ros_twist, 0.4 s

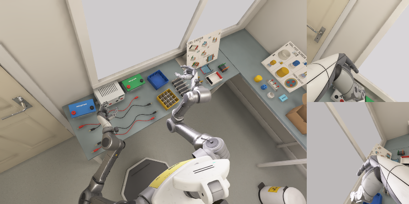R 571 -391 1209, 87 31 -39, 34 -94 -1, 34, tips 13 15 134, 16 83 135, 7 47 81, -11 43 72. L 620 61 1053, 54 -80 -27, -84 -53 -11, 36, tips 13 -14 134, 16 -86 136, 7 -47 81, -11 -44 72. Base. Camera 238 218 2029, 25 -37 -89, -54 -82 18

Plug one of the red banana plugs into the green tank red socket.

right_twist: {linear: {x: 0.034, y: -0.067, z: -0.176}, angular: {x: -0.01, y: 0.63, z: 0.87}}
right_gripper: {position: 0.015}
right_thumb: {thumb_x: 0.003, thumb_y: 0.024, thumb_z: 0.000}
right_index: {index_x: 0.000, index_y: -0.020, index_z: 0.000}
right_middle: {middle_x: 0.000, middle_y: 0.000, middle_z: 0.000}
right_ring: {ring_x: 0.000, ring_y: 0.000, ring_z: 0.000}
left_twist: {linear: {x: 0.041, y: -0.201, z: -0.177}, angular: {x: 0.46, y: 0.29, z: -0.31}}
left_gripper: {position: 0.017}
left_thumb: {thumb_x: 0.002, thumb_y: -0.026, thumb_z: 0.000}
left_index: {index_x: 0.000, index_y: 0.023, index_z: 0.000}
left_middle: {middle_x: 0.000, middle_y: 0.000, middle_z: 0.000}
left_ring: {ring_x: 0.000, ring_y: 0.000, ring_z: 0.000}
cmd_vel: {linear: {x: 0.000, y: 0.000}, angular: {z: 0.000}}
